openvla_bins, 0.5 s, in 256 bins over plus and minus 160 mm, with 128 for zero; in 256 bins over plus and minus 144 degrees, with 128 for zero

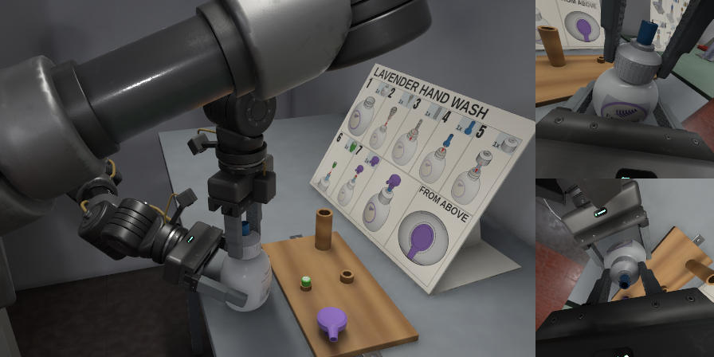R -34 91 713, 1 90 44, 43 -40 81, 47. L -27 152 741, 92 35 -16, -31 42 -85, 91. Base. Camera 500, -1 -90 -44

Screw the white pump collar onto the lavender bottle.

128 128 128 128 176 151 99 128 128 128 128 128 128 190 128 128 128
